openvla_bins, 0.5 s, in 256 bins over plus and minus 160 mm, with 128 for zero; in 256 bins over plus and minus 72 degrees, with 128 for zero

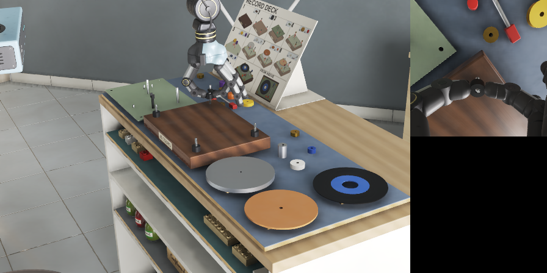R 16 -121 1951, 8 91 41, 98 2 -22, 17, tips 0 -23 157, 30 98 175, 0 17 159, -30 94 176. Base. Camera 795, -4 -90 -42

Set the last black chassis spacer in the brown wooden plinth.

128 137 132 128 128 128 3 128 128 128 128 128 128 128 128 128 128 128 128 128 128 128
